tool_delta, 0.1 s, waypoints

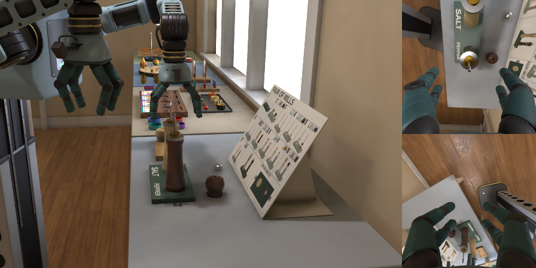R -210 200 795, 0 100 0, -95 0 32, 48, tips 18 -32 131, 19 32 131, -19 32 131, -19 -32 131. L -65 294 1095, 0 100 0, 98 0 20, 106, tips 19 61 132, 19 -60 132, -19 -60 131, -19 60 132. Base. Camera 542, 0 31 95, 100 -1 0

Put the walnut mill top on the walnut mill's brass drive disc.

R500500500500499500501t500500499i500500500m500500500r500500500 L500500500500500499506t500504500i500494500m500494500r500506500 B500500500
